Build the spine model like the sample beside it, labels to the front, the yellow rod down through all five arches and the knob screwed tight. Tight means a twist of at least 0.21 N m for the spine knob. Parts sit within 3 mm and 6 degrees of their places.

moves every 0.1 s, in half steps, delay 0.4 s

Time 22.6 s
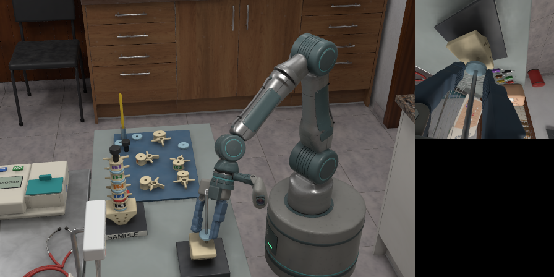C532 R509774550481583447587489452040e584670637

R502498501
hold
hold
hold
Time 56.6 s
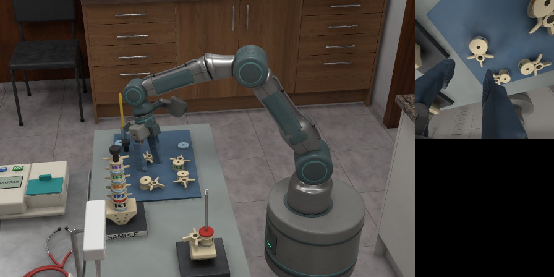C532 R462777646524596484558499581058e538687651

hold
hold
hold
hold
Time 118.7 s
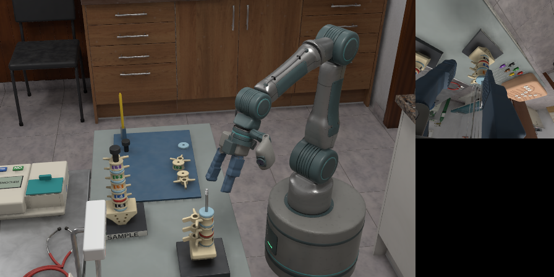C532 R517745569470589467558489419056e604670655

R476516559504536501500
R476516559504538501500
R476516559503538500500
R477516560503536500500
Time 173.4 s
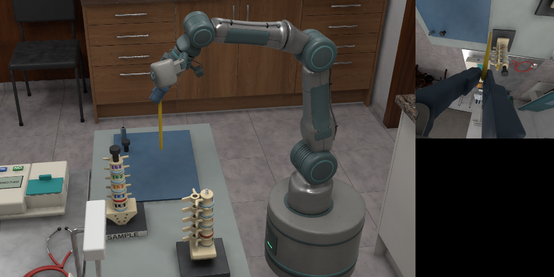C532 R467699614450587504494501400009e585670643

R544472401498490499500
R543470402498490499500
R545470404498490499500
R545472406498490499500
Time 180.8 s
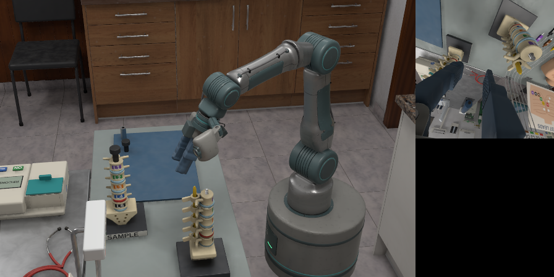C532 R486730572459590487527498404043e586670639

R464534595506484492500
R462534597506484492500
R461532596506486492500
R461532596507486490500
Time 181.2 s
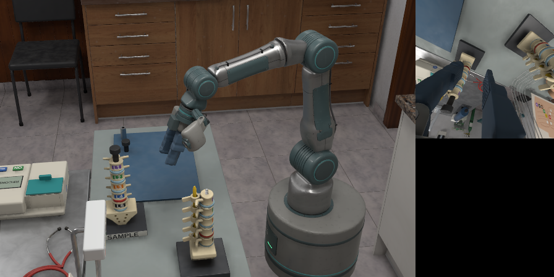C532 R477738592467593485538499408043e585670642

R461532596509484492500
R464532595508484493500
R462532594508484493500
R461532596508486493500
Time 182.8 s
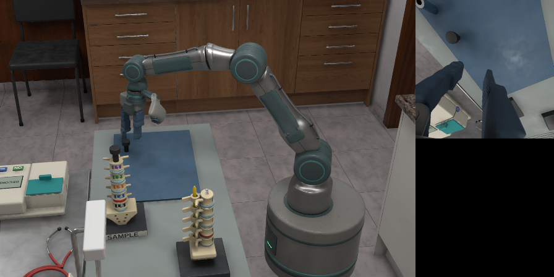C532 R442768676496600494577499436043e538687659

R488538529506496499500
R495534514504498501500
R501518506
hold
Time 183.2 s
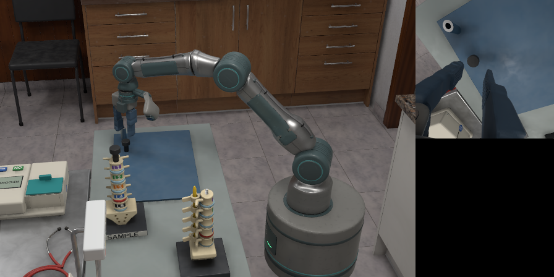C532 R434777694500600498583499444043e526699667

hold
hold
hold
hold
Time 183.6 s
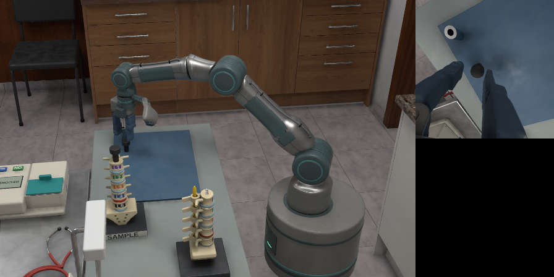C532 R433783697500600500584500446043e523703669

R502496494
hold
hold
R502498497
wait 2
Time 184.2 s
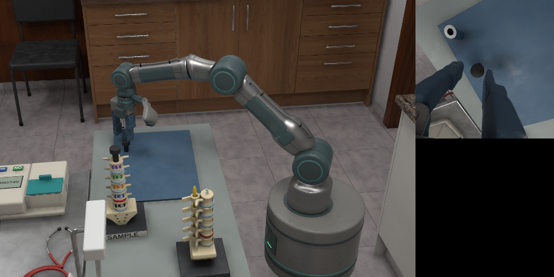C532 R433783697500600500584500446043e523703669

R501502498500504500500
R501510498500512500500
R500520497500512500500
R500526497500508500500
R501526498500506500500
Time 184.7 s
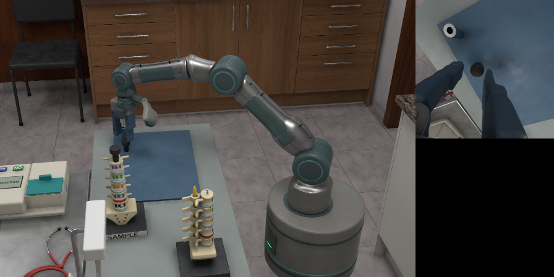C532 R433783696500600500584500446043e523702669

R503518500
R503508500
hold
hold
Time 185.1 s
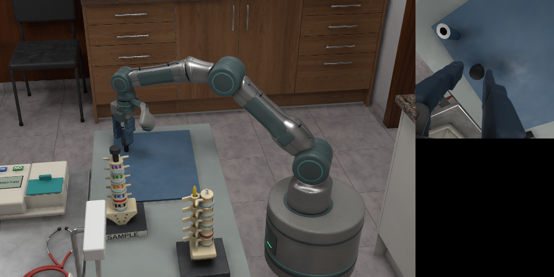C532 R432788696501600500580500439043e522704669

R501496498500500500478
hold
R502498497
R504498498
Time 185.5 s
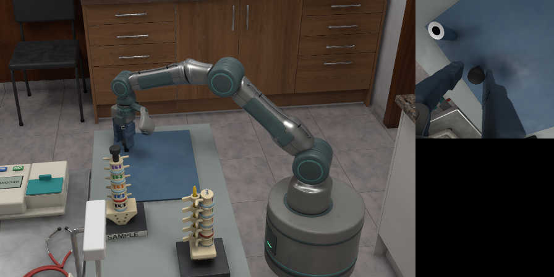C532 R432791696501600500579500438043e521704669

hold
hold
hold
hold
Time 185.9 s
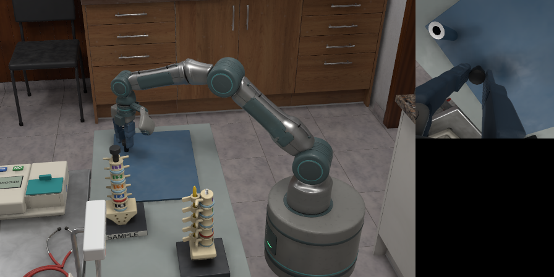C532 R432791696501600500579500438030e521705669

R504482498
R502462497500498500500
R508438489500494500500
R515428476500490500500
R525436454502478501500
R535448436500468500500
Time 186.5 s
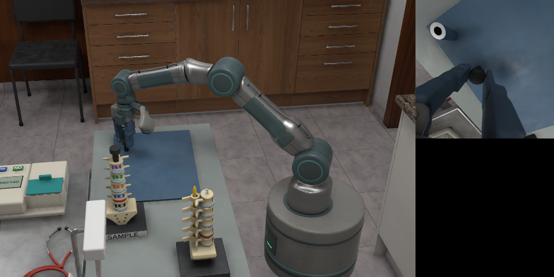C532 R432789696501600500579499438030e522704669

R540456427500464500500
R540462427500462500500
R541464426498462499500
R542464427500464497500
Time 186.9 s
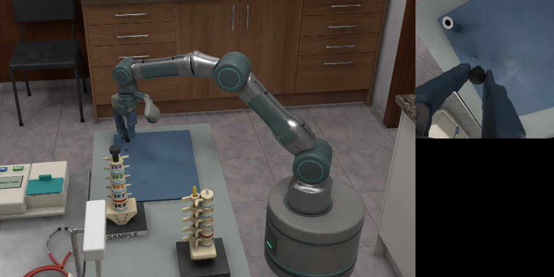C532 R436776689500600500586500449030e527698666

R541462428501464498500
R541462426500462500500
R541462426498462499500
R540464427498464499500
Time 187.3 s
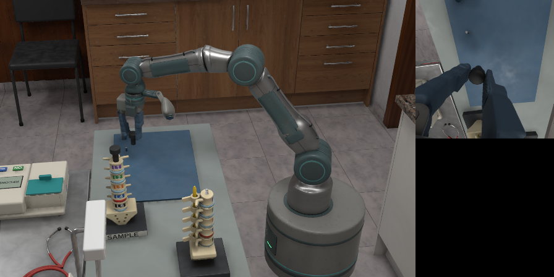C532 R444768673500600500597500476030e537688658

R540464427498464499500
R541464428500464500500
R541464428500464500500
R540464427498462499500
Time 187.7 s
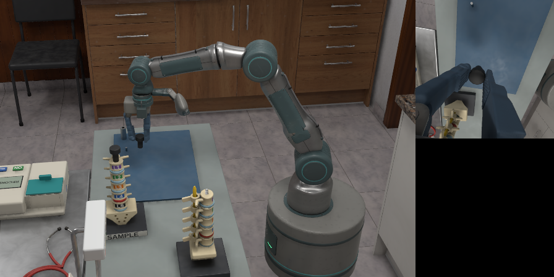C532 R453760657500600500600500504030e546682651

R540462427498462499500
R541464428500464500500
R541464428500464500500
R540462427498462499500
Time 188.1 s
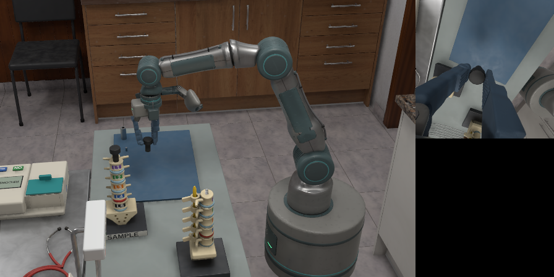C532 R461752641500600500595500532030e555677646

R540464427498462499500
R541464428500464500500
R540464430500464500500
R540462430498464499500
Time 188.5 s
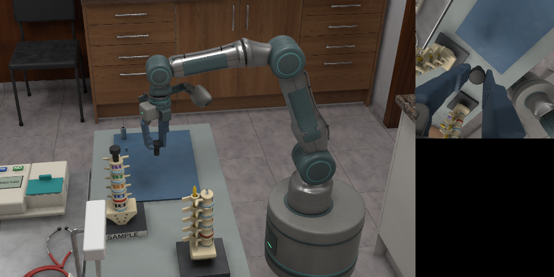C532 R470745626500600500582500557030e563675642

R540464430498464499500
R540464430498462499500
R540464430498462499500
R540464430500464500500
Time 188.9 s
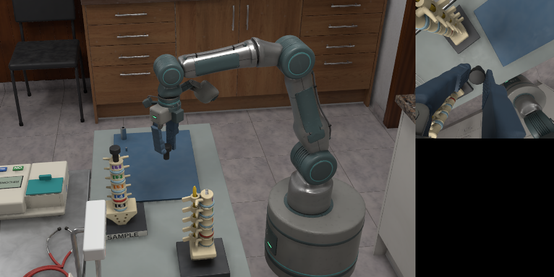C532 R478737610500600501562500578030e569673639

R541464428500464500500
R541464428498464499500
R540464430498464499500
R539464432498462499500
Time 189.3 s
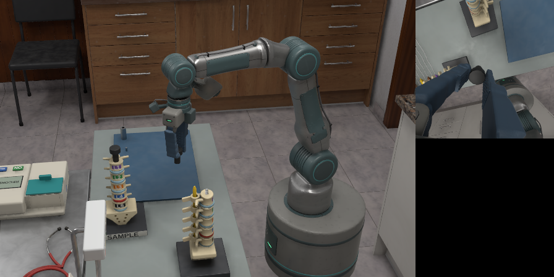C532 R486730594500600500538500593030e571673636

R540464430498462499500
R539464432498464499500
R537470438498466499500
R532480447497470500500
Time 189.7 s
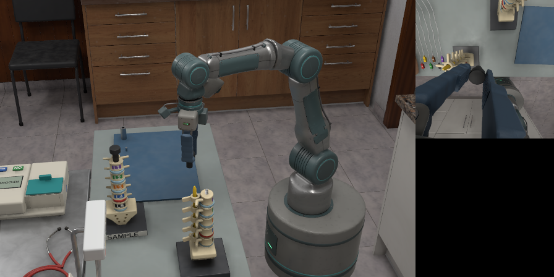C532 R495722578500600501510499599030e572673631

R524494461499480502500
R515506476500488500500
R507508490
hold
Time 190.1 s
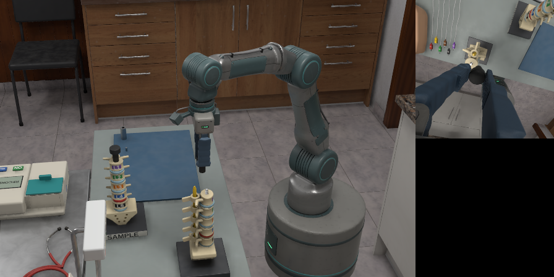C532 R503716563500600501483499599030e571675625

hold
R502496504
hold
hold
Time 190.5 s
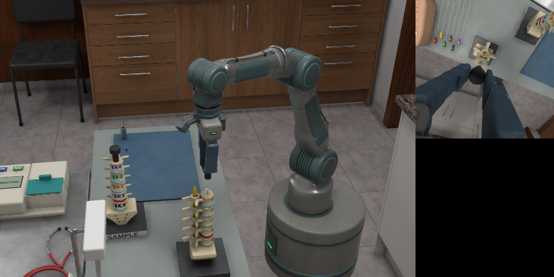C532 R505717558500600501475499597030e571675622

R502498504
R502498507
hold
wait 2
R500512503
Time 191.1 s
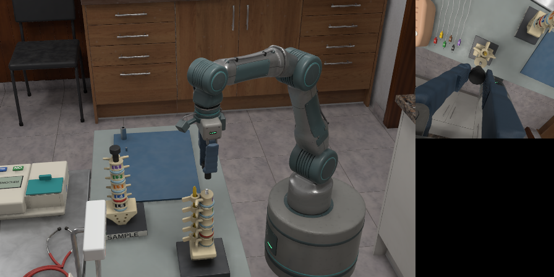C532 R505717558500600500475500597030e571675623

R499526504
R498530503
R499528502
R502522501
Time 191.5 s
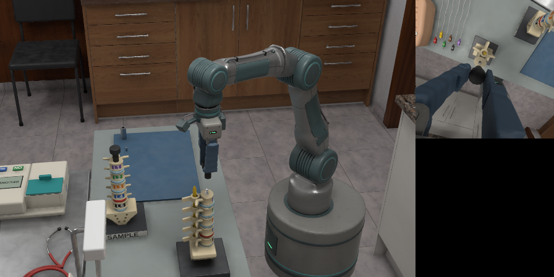C532 R505717558500600500475500597030e571675623

R503516502
hold
hold
hold
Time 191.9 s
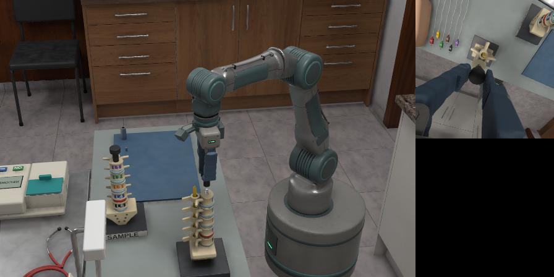C532 R505724559500600501475500597030e571675624

R500502503
R499508502
R500508500
R503508500
R503508500
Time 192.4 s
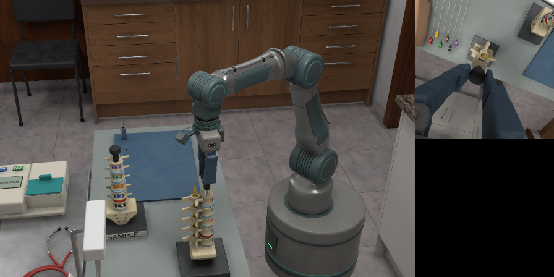C532 R505726559500600500475500597030e572675624

R503506500
hold
hold
hold
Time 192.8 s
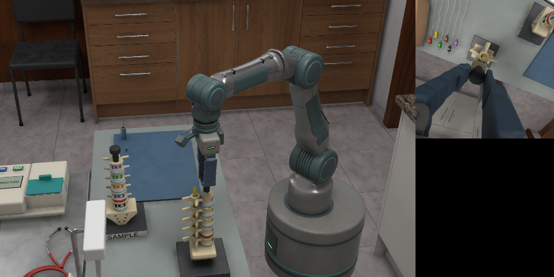C532 R504728558500600501475500597030e572675624

hold
R504500501497522500500
R507500500497550500500
R511500498497574500500
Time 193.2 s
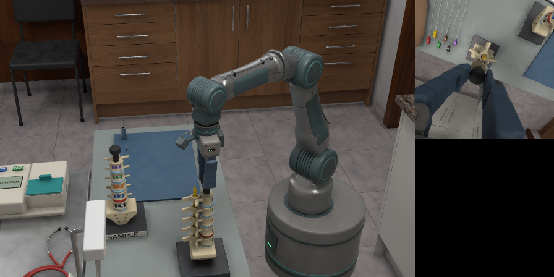C532 R505729558500600501475499597030e572675624

R514500498497592500500
R514500495496602499500
R513500492496602499500
R512500491494602501500
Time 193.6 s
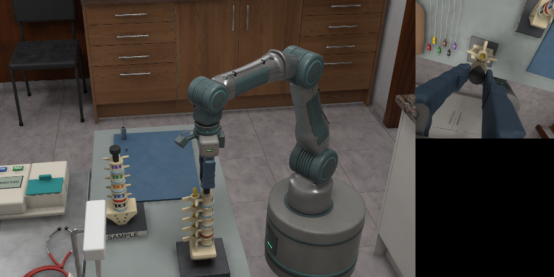C532 R505729558500600501493499600030e572674624

R510500490494602501500
R507500488496602502500
R504500488496602502500
R502500487495602504500
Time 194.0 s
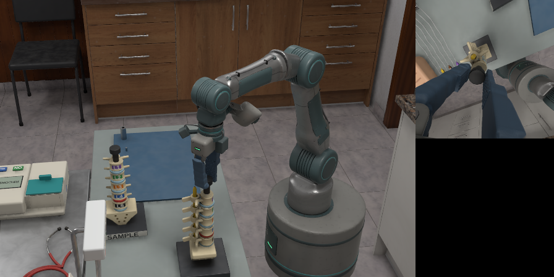C532 R508729558500600502561498579030e573674624

R500500487496602505500
R498500489498602503500
R496500489498602503500
R494500491498602503500
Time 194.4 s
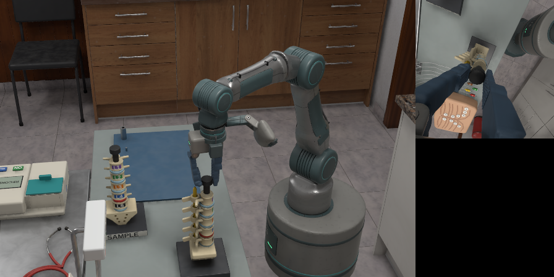C532 R509729555502600502599498513030e573675623

R493500492499602504500
R491500496500602503500
R490500497500602503500
R490500500500602503500
